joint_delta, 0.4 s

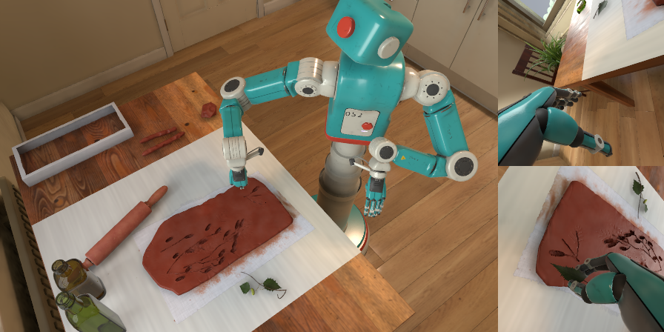R joints -4 69 6 111 69 -90 0, 243 -314 70, -54 -16 -83, 79 25 -56, 1, tips 10 27 81, 16 38 82, 4 38 82, -6 28 39, -14 27 35. L joints 41 36 -74 140 7 -104 79, 259 51 58, 0 0 -100, -100 0 0, 63, tips 10 8 81, 14 -69 82, 3 -70 83, -8 -70 80, -19 -69 68. Torso joints 304. Camera 830 -120 965, -57 -17 -80, -20 98 -6

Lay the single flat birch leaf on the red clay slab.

R815367234318392417463499t501504499i500498499m500499500r500500500l500500500 L501499501502501497500500
